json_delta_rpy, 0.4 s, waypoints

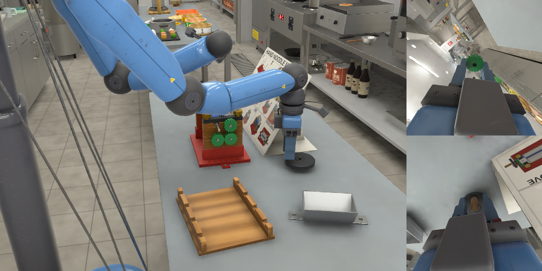R 612 -173 47, 0 0 -100, 49 87 0, 39. L 524 203 265, 22 91 -34, -77 -5 -63, 36. Base. Camera 0 -1063 600, 33 84 -42, 92 -38 -4

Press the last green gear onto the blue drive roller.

{"right": {"position": {"x": -0.2, "y": -0.6, "z": -4.4}, "rotation": {"roll": 0.0, "pitch": -0.1, "yaw": 0.0}, "grip": 0.00}, "left": {"position": {"x": -0.1, "y": 0.0, "z": 0.1}, "grip": 0.00}, "base": {"forward": 0.0, "left": -0.1, "turn_left": 0.0}}
